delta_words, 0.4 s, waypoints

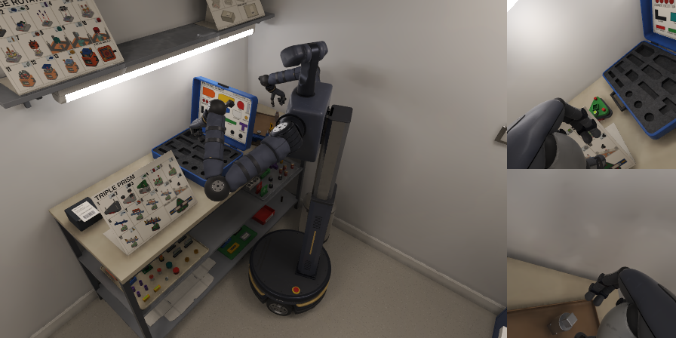R 187 1051 1965, 2 100 -2, 89 -1 46, 44, tips 15 18 124, 24 76 125, 6 77 125, -10 40 66, -21 39 59. L -199 804 1170, 0 100 0, 79 0 -62, 21, tips 15 -29 125, 24 -65 125, 7 -65 125, -10 -41 66, -21 -39 60. Base. Camera 1192, 1 64 77, 100 -2 0

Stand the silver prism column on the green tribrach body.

R right 4 down 37 away 2 tipaway 1 cw 7 tipleft 1 close 1t500500500r500501499l500500501 L right 0 open 1t500500500i500500500m500500500l499500499 B500500500
